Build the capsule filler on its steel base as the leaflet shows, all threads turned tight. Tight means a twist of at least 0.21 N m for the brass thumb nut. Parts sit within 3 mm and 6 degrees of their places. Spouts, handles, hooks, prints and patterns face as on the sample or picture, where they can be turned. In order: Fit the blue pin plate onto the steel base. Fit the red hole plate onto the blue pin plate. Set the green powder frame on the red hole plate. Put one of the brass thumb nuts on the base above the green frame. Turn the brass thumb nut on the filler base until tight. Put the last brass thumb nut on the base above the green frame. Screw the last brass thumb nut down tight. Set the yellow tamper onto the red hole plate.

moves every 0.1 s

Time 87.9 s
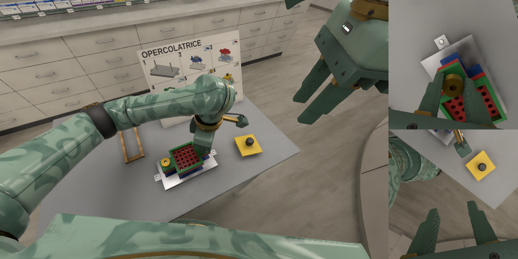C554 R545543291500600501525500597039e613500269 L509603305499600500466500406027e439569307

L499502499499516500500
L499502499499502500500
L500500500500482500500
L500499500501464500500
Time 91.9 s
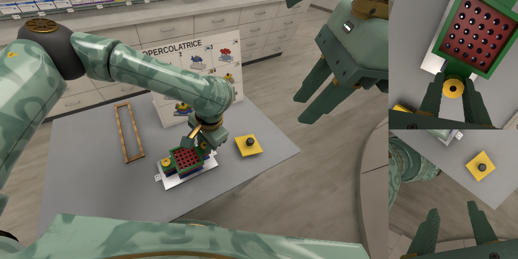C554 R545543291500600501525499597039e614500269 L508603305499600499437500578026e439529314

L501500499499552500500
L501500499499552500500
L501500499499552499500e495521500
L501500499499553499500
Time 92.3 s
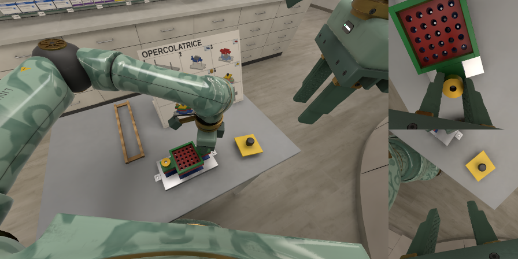C554 R545543291500600501525500597039e613500269 L508603305499600500521501598026e438537314

L501500499499553499500
L501500498498553500500
L501500498498553500500
L500500498498552500500e499520497
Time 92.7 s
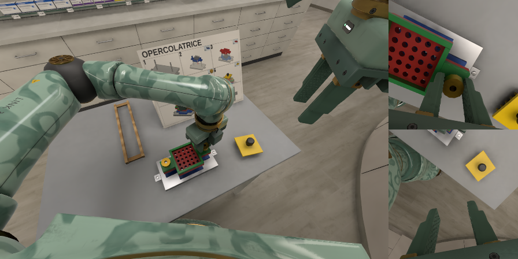C554 R545543291500600501525500597039e613500269 L508603305499600499585501553026e437544314

L500501498499553500500
L500501498499553500500
L500501498498553500500
L500501498498553500500
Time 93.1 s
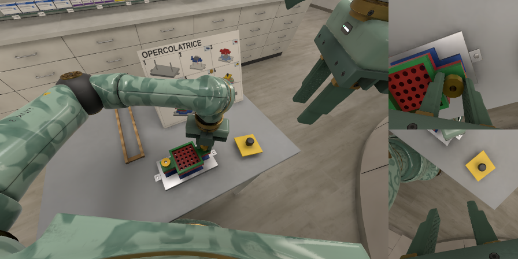C554 R545543291500600501525500597039e613500269 L509603305499600499597501477026e437552313

L499501498499552500500e501520495
L499501498499553500500
L499501498498553500500
L499501498498552500500
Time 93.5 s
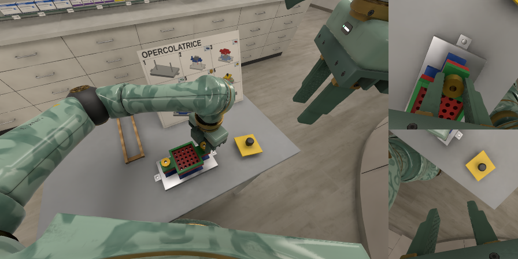C554 R545543291500600501525500597039e613500269 L509603305499600499560500420026e437559311

L499501498499553500500e502520493
L498501499499553500500
L498501499498552500500
L498501499498550500500
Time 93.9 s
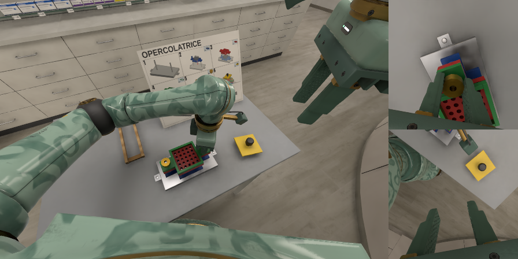C554 R545543291500600501525499597039e613500269 L509603305499600499475499403026e439566308

L498501499499541500500
L499501499499529500511e502513494
L499501500499515500500
L499501500500502500500
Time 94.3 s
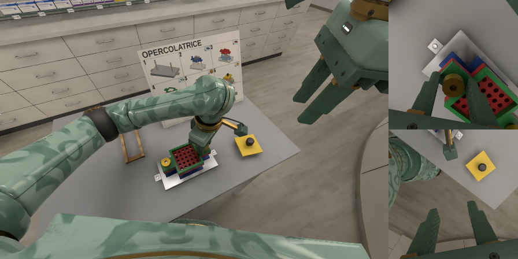C554 R545543291500600501525499597039e614500269 L509603305499600499443499418037e440571306

L499500499500483500500
L500500499500464500500
L500500499501452500500e496486507
L500499500501447500500
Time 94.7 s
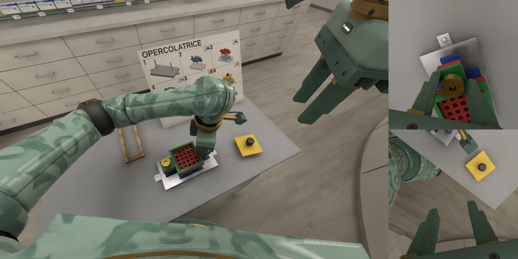C554 R545543291500600501525500597039e613500269 L509604304499600499497499400037e439566308

L500499500501446500500
L500499499501446500500e497484506
L500499499501447500500
L500499500500446500500
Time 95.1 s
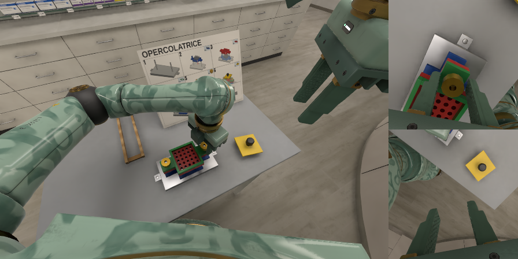C554 R545543291500600501525499597039e613500269 L509603305499600499571500430037e437559311

L500499500500446500500e498483504
L499499499501446500500
L499500499501446500500
L500500500501446500500e500484504
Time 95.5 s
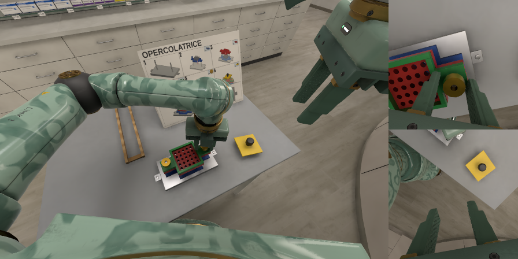C554 R545543291500600501525499597039e613500269 L508604305499600499600501505037e437551313

L500499500500446501500
L500499499500446500500
L500499499501446500500e501484502
L500499499501446501500
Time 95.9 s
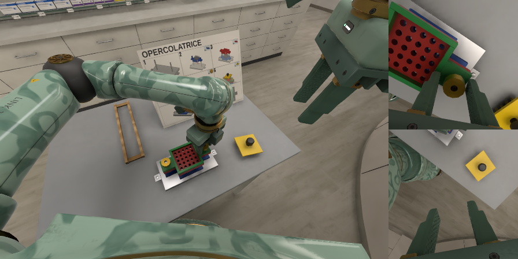C554 R545543291500600501525499597039e613500269 L508603304499600499564501577037e437543314

L500499500501446500500
L500499500501446500500e500485501
L500499499500446500500
L500499499500446500500
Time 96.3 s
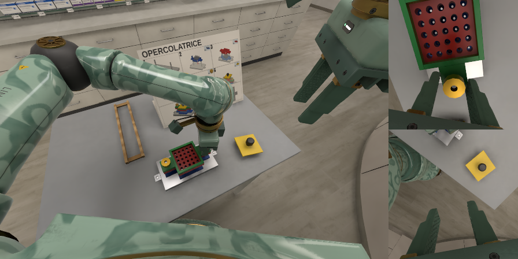C554 R545543291500600501525499597039e613500269 L508603305499600499487501599037e438536314

L500499500501446500500
L500499499501446500500
L500499499500446500500e506484498
L500500500500446501500
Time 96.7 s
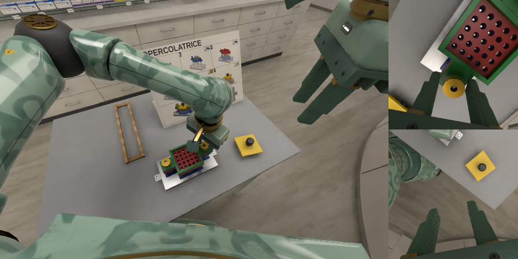C554 R545543291500600501525499597039e613500269 L508604305499600499424500566037e440528314

L500500500501446500500
L500499499501448500500
L500499499501458500500
L500499500500471500485e502494499
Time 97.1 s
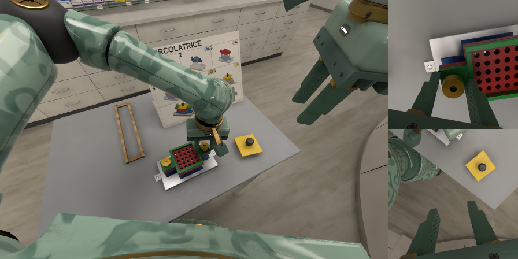C554 R545544291500600501525499597039e613500269 L508604305499600499400499491037e442521313

L500499500500485500500
hold
hold
hold
L500500499500500500495
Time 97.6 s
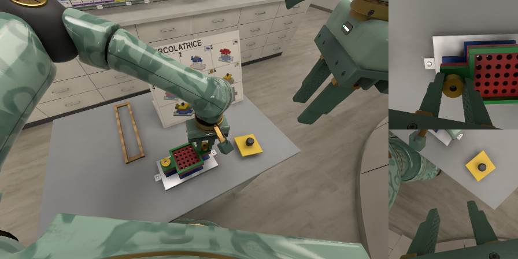C554 R545543291500600501525499597039e613500269 L508604305499600499402499483026e442520313

hold
hold
L500500499500519500500
L500500499499538500500
L500500499499547500500
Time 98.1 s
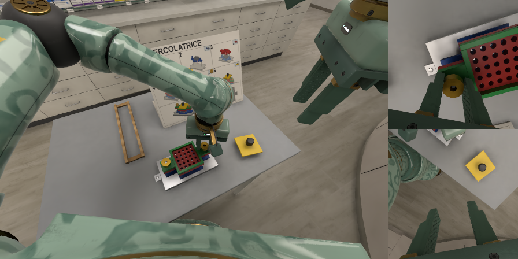C554 R545543291500600501525500597039e613500269 L508604305499600499402499519026e442522313

L500500499499551500500
L500500499499553500500
L500500499499553499500
L501500499499553499500
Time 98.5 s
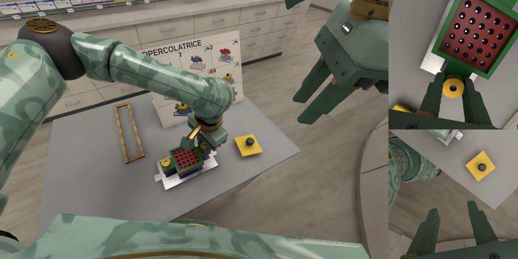C554 R545543291500600501525499597039e613500269 L508604305499600499445500584026e439529314

L501500499499553500500e496521501
L501500499499553500500
L501500499499553500500
L500500499498553500500
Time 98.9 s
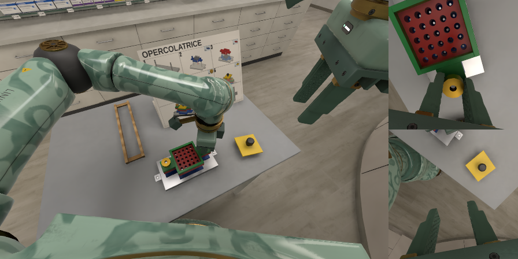C554 R545543291500600501525499597039e614500269 L508603305499600500523500597026e438537314

L500500499498554500500
L500500498498553500500
L500500498498553500500e498520498
L500501498498553500500
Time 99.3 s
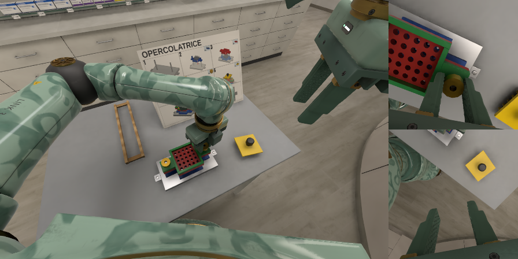C554 R545543291500600501525500597039e613500269 L508603305499600499586501550026e437545314

L500501498499552500500
L500501498499553500500
L500501498498553500500
L499501498498553500500e500520495
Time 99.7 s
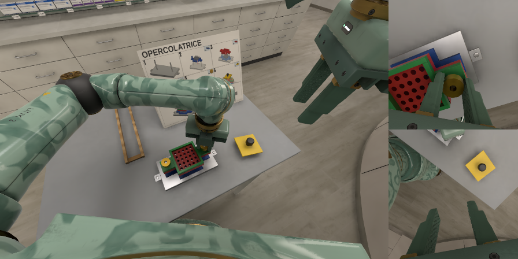C554 R545543291500600501525500597039e613500269 L509603305499600499596501473026e437551313

L499501498499553500500
L499501498499553500500
L499501498499553500500
L499501498498553500500e502520494
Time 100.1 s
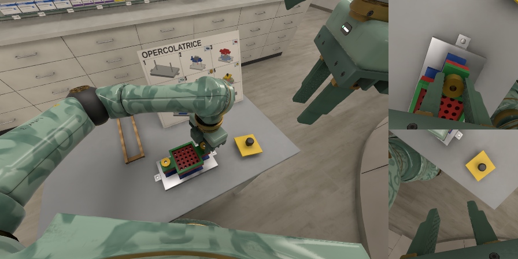C554 R545543291500600501525500597039e613500269 L509604305499600500547500412026e437559311

L499501499498553500500
L499501499499553500500
L499501499499551500500e503519492
L499501499499541500500
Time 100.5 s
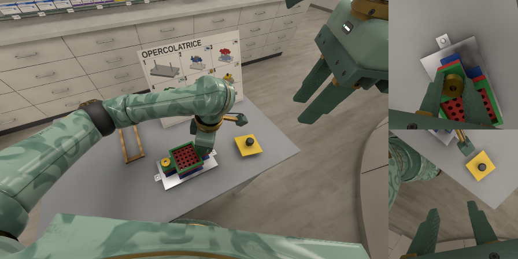C554 R545543291500600501525500597039e613500269 L509603305499600500472499404026e439567308

L499501499499528500511
L499501499499515500500
L499501499499502500500
L500500500500483500500
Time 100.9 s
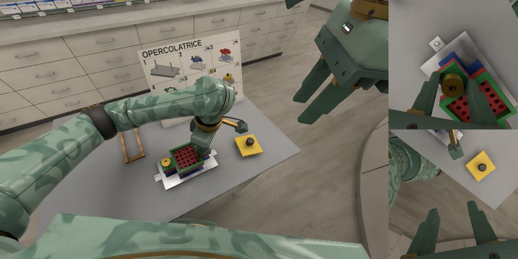C554 R545543291500600501525499597039e613500269 L509604304499600499458499409037e440569307

L500499500501466500500
L500499500501457500500e496487505
L499499500501452500500
L499500499500450500500
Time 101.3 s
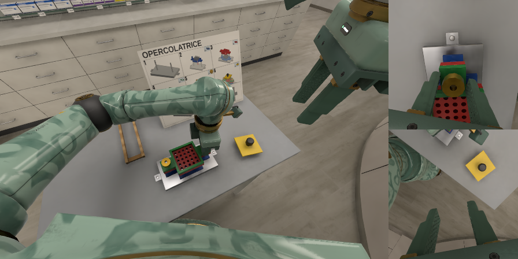C554 R545543291500600501525499597039e613500269 L508604305499600499524500403037e438564309

L500499499501450500500e498486506
L500499500501450500500
L500499499501450500500
L500499499500450500500
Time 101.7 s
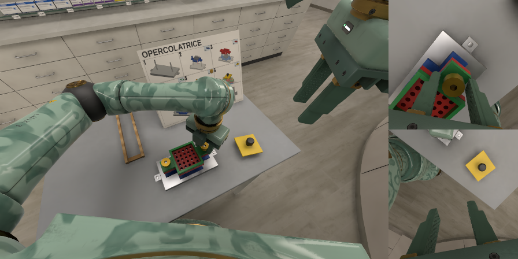C554 R545543291500600501525500597039e613500269 L508604304499600499585501447037e437556311

L500499500500450500500e499486503
L500500500501451500500
L500500500501451500500
L500499499501450501500
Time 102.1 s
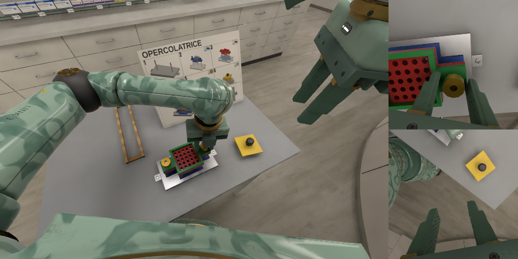C554 R545543291500600501525499597039e613500269 L508604305499600499598501520037e437550313

L500499499500450501500e501485503
L500499499500451500500
L500499500501450500500
L500499500501450500500
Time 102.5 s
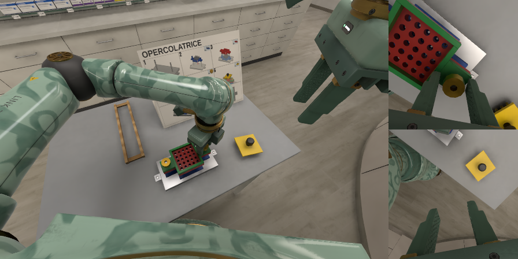C554 R545543291500600501525500597039e613500269 L509604305499600499565501576037e437542314

L500499499501450500500e501487501
L500499499501450500500
L500500500500452500500
L500500500500462500500
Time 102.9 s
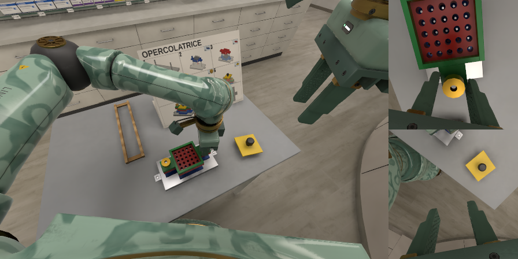C554 R545543291500600501525499597039e613500269 L508604305499600499488501599037e438536314

L500499499500474500477
L500499499500486500500
hold
hold
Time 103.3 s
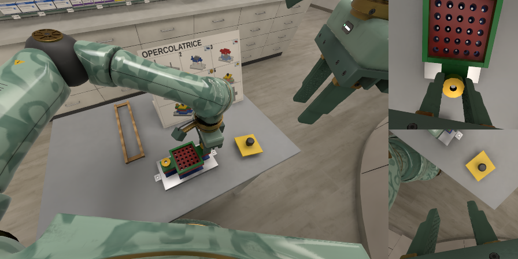C554 R545543291500600501525500597039e613500269 L508604305499600499470501595025e438533314

L500500499500500500500
hold
hold
L500500499500517500500
L500500499499535500500
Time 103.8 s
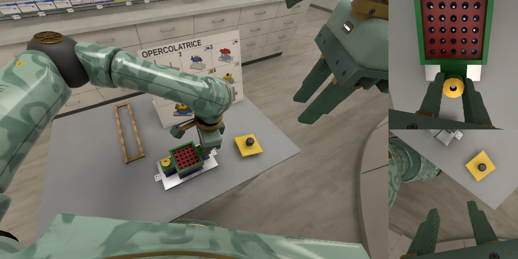C554 R545543291500600501525500597039e613500269 L508604305499600499487501599025e438534314

L500500499499543500500
L500500499499547500500e498518499
L500500499499549500500
L500500499498549500500
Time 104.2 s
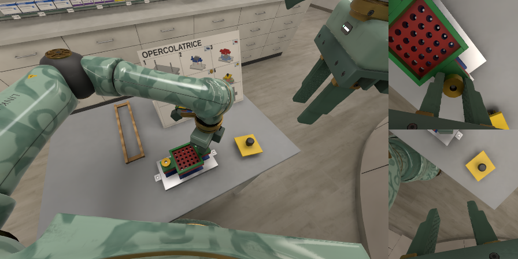C554 R545543291500600501525499597039e613500269 L509604305499600500555500583025e437541314

L500500499498549500500
L500500499498548500500
L500500499498548500500e499518498
L499500499499549500500
